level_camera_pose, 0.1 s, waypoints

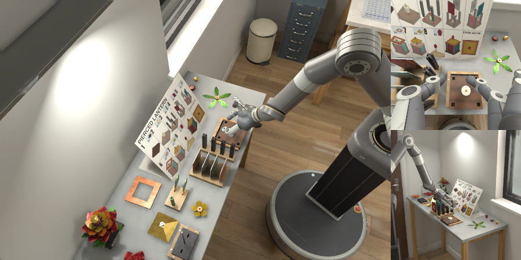R 114 1128 769, -60 75 30, 42 -2 91, 47, tips 0 -36 176, 30 125 157, 0 34 178, -30 125 157. Base. Camera 2154, -3 84 55, 100 3 0
R529782442440575530542498591047t500500500i500500500m500500500r500500500 B500500500

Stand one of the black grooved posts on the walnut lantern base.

R524782438438572532543497590048t500500501m500501500r500501500
